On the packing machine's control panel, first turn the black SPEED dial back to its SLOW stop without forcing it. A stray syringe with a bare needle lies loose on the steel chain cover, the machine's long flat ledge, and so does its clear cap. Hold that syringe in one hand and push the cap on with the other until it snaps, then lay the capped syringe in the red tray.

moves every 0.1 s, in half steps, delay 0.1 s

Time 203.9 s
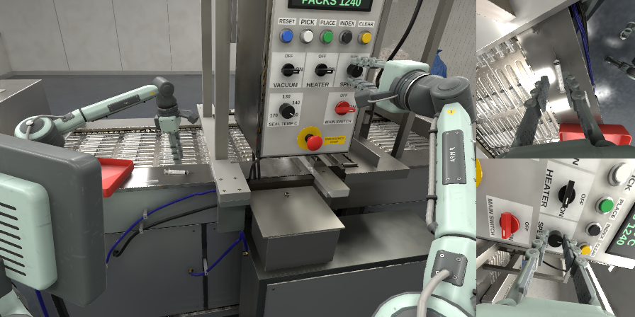C527 R562529410479500598497400500028e538564282 L447614467510599511503510401027e375575411

L516546500
L510536498
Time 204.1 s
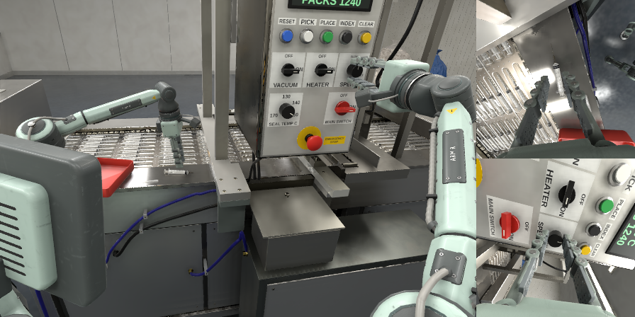C527 R562529410479501598497400500028e538564282 L449619467510599511503510401027e375577412

L506528500
L504522502e498516506
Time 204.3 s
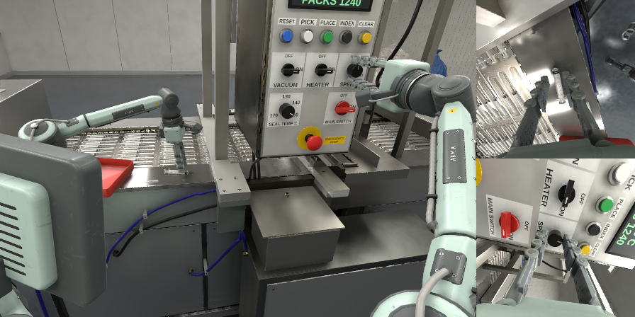C527 R562528410479500598497400500033e538564282 L450623467510599511503510401027e375578413

L502514502
hold
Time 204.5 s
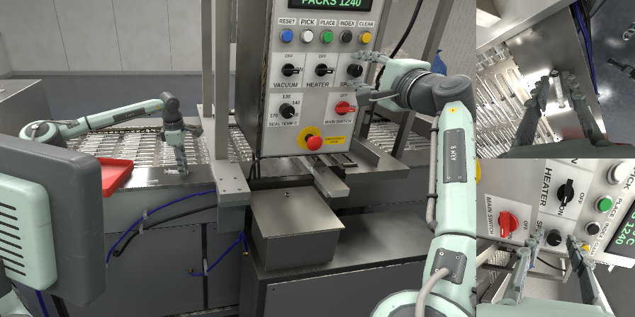C527 R562528410479500598497400500046e538564283 L451625467510599511503510401027e375580413

hold
hold
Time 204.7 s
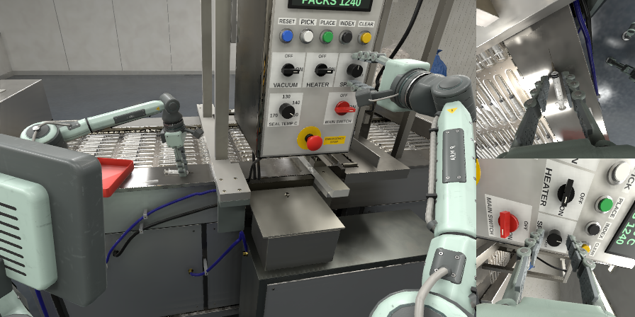C527 R562528410479500598497400500046e538564283 L451626467510599510503510401027e375580414

L500500500500500500473
hold
hold
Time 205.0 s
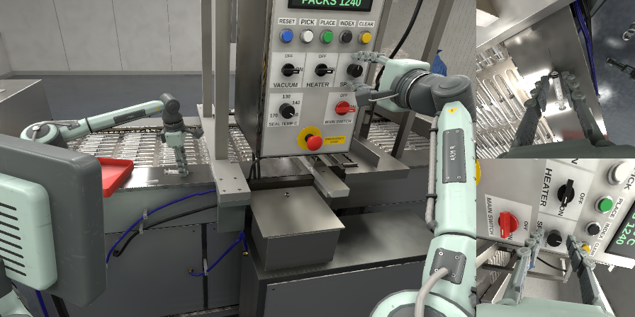C527 R562528411479500598497400500046e538564283 L451626467510599510503510401027e375580414

hold
hold
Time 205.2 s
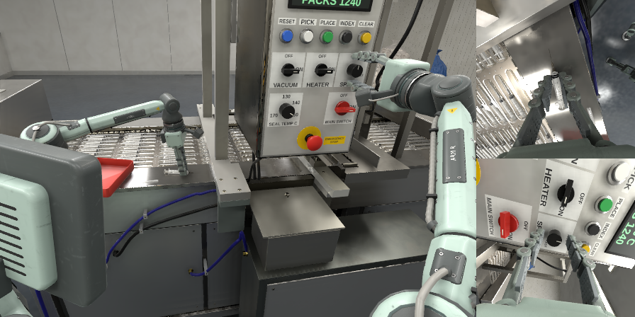C527 R562528410479500598497400500046e538564283 L451626467510599510503510401013e375580414

hold
hold
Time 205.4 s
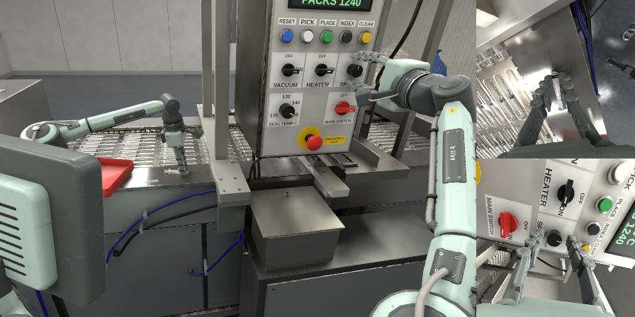C527 R562528410479500598497400500046e538564283 L451626467510599510503510401012e375580414

hold
hold
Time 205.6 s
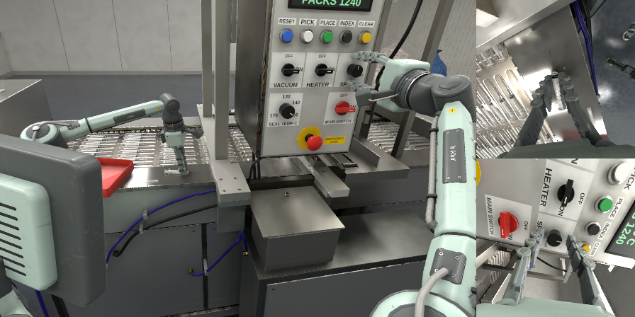C527 R562528410479500598497400500046e538564283 L451626467510599510503510401012e375580414

hold
R506500474 L500474496496492496500
R508502444 L502450488492482492500
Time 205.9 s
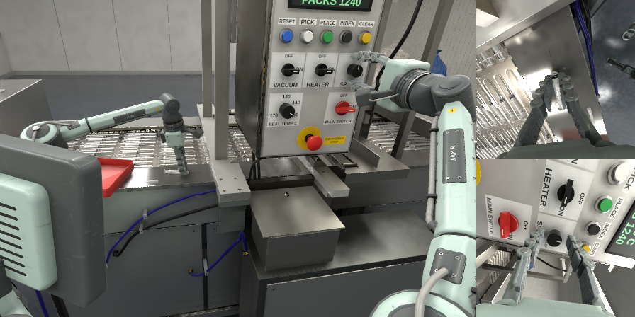C527 R562529410479500598497400500046e538564283 L451626467511599510504510401012e375580414

R494512422498498496500 L506446460488476488500
R472526422494494490488 L508462434486472486500e464474486
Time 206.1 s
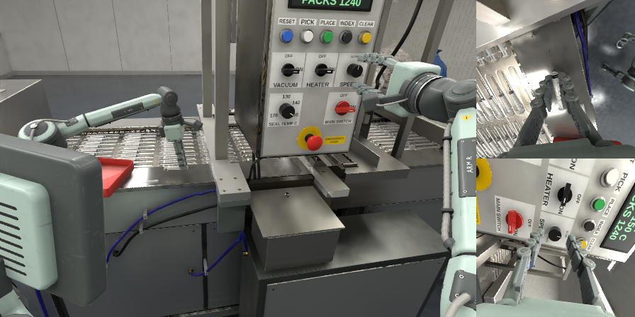C527 R563529402479500598497400500046e539565277 L451619464514599507513506401012e375578413

R444538440490492486500 L506474420486472484500e448476484
R422548458486490482500 L508480412484472484500
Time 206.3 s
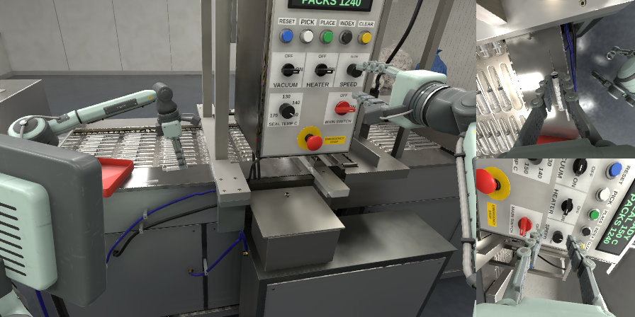C527 R559532394477504597493400502046e540566267 L452615456519598504524500403012e371575411

R414552472484488482500 L510484410484470484500
R414554478480486482500 L510484410484470484500
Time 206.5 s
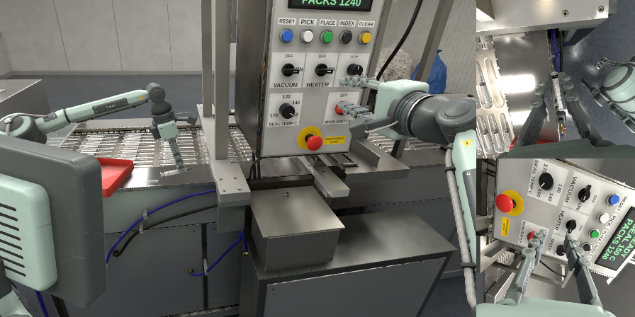C527 R549538390474511596485401507034e539567260 L453613446525597501534493406012e365573409

R412556480476484480500 L510484408484472484500
R410554482476482480500 L510484408482472484500e456500488
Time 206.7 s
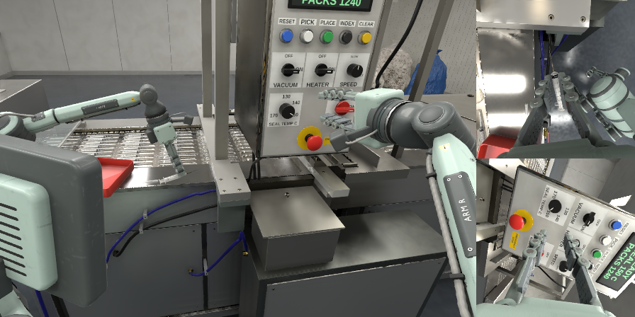C527 R540544388470520593478403514034e538567256 L454611436530595499544485412012e359572408

R412556482476482482500 L510484410482470484500e460502490
R414556480476480482500 L510484410484470484500e462500486
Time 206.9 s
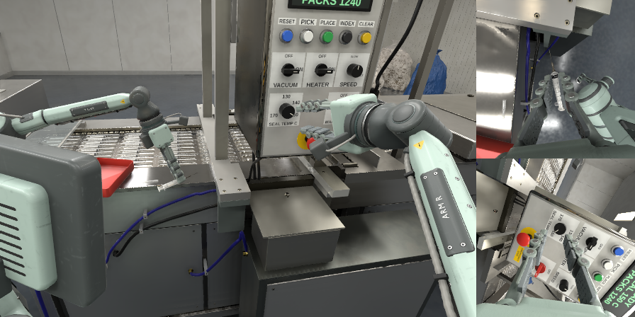C527 R530550386466530589470407520034e536565254 L455610426536593497553477418012e354572406

R414556478478480482500e480476500 L510482408484472484500e464496484
R414556478478478484500 L510482408484472484500e468494482
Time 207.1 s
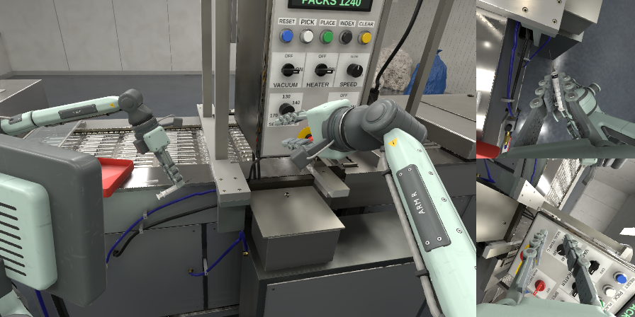C527 R520557383462541583462411526034e535563253 L456608416542591497560469426012e349572405

R412554480478478484500 L510482410484472484500e470490482
R414556482478478484500 L510484412484472484500e474488480
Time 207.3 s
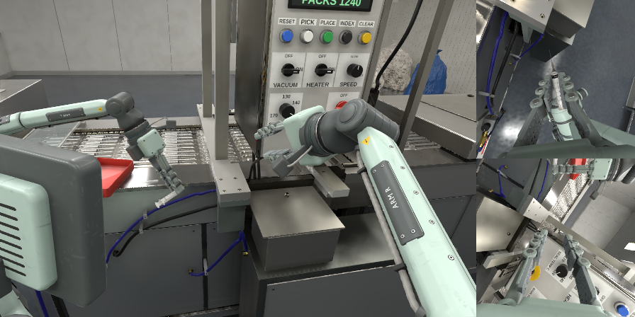C527 R510563381459550576454416530034e532560253 L457606405548588497566461436012e346571402

R412556480478476484500 L510484420484474486500e480486480
R414556480478476484500 L508486430486478488500e486488482
